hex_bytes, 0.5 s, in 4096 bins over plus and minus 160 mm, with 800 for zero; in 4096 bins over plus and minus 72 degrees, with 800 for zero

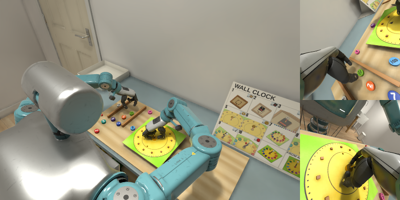R -10 759 639, 0 100 0, -100 0 -2, 17, tips 17 24 107, 17 69 108, 7 44 74. L -143 720 854, 0 100 0, -90 0 -43, 21, tips 15 -22 124, 15 -72 126, 6 -44 74. Base. Camera 801, -3 62 78, 100 4 0

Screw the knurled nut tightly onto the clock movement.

81B81C8018007FF1BCD33800800800800800800800800800800800800800800800C8A800800800800800800800800800800800800
